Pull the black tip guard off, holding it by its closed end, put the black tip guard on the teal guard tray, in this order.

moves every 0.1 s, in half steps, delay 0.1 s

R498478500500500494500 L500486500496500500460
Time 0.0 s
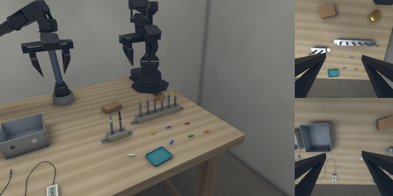C527 R423563421498600500587502549066 L497563441500600502588499548066

L496488492494500500460
L487490479492500500460
L476502459490500499467
L461514438
L448530423488500497500
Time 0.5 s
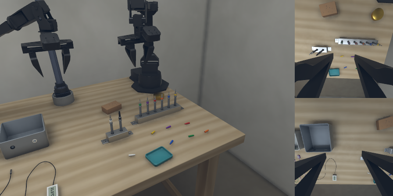C527 R423563421498600500587502549066 L496564438501600501587499549035

L437544409486500497500
L435556403484500497500
L435564403484500497500
L442570415486500495500
L450576430488498495500
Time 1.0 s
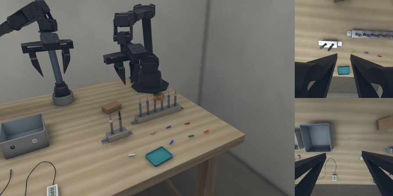C527 R423563421498600500587502549066 L485577422504600496587499549024

L459570448488498495500
L470558461488500497500
L479544473490500497500
L487534485492500498500
L492518490
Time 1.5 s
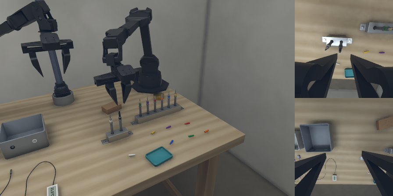C527 R423563421498600500587502549066 L478591413507599490587499549024

hold
L496498498
hold
hold
L496494498
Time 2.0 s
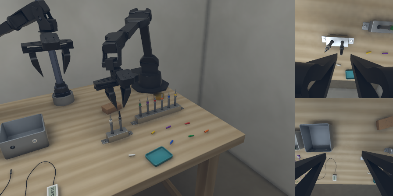C527 R423563421498600500587502549066 L478593413507599489587499549024

L494498496
L492504496
L492510494496498500491
L490510497
L492508496
L492502496
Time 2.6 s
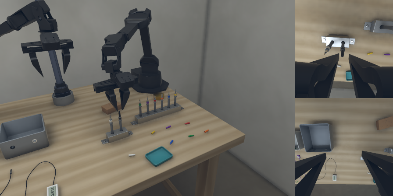C527 R423563421498600500587502549066 L477596412507599489587499550015

hold
hold
L496492498498500500485
hold
hold
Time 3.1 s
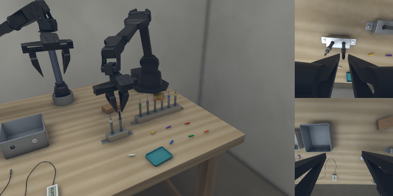C527 R423563421498600500587502549066 L477597412508599489586499550012

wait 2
L496474496494500502500
L494448492490500502500
L494432490488502505500
L494422490
L494414490
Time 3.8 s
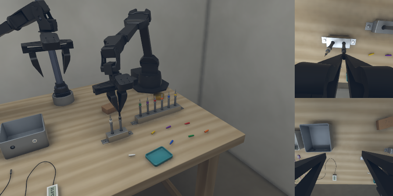C527 R423563421498600500587502549066 L477596412508599489587499550005

L494406490
L494408492
L494418494
L496430496
hold
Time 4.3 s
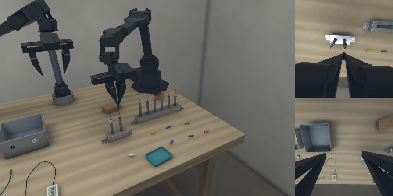C527 R423563421498600500587502549066 L477588412507599488587500550005

hold
hold
L498460492
L509472484492500502500
L527484471494498500500
L556496449
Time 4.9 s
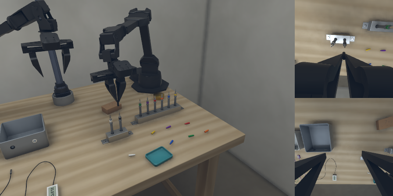C527 R423563421498600500587502549066 L476586412507599488587500550005

L581510432
L598520415
L605532407
L605548405492498500500
L602558409
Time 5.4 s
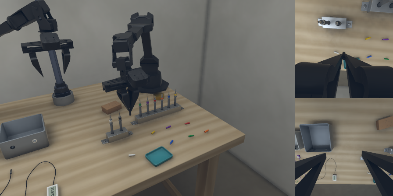C527 R423563421498600500587502549066 L490591400507599488586500550005

L594562415
L582562424492500500500
L567556437
L552548449
L532532462
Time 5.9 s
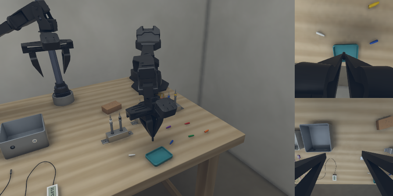C527 R423563421498600500587502549066 L507608386507599488586500551005

L519516471
L509500478
hold
hold
hold
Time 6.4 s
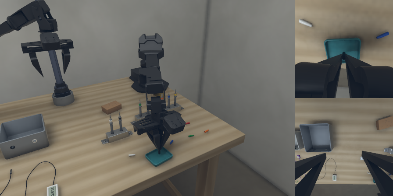C527 R423563421498600500587502549066 L511616383507599488586500551005

L506488494
L506500496496500500500
L506504500
L508498498496498500519
hold
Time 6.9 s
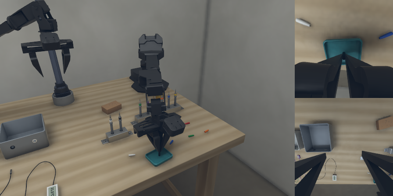C527 R423563421498600500587502549066 L511618383507599488586500551005

L506490496496498500500
hold
L506478494
L505448488492500500500
L505412482488500501500
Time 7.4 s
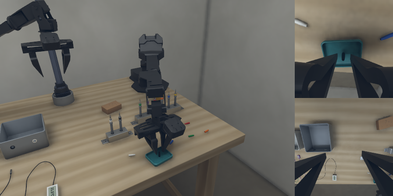C527 R423563421498600500587502549066 L512619383507599488586500551024

L503378484
L504358492
L502356510
L501362522490502499500
L499380524
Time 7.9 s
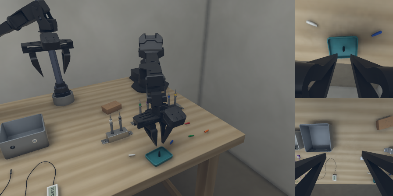C527 R423563421498600500587502549066 L511608383507599488586500551024

L499408524
L499432516
hold
L498452502
hold
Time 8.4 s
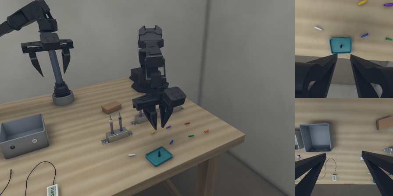C527 R423563421498600500587502549066 L512598387507599488586500551024

hold
hold
hold
hold
hold
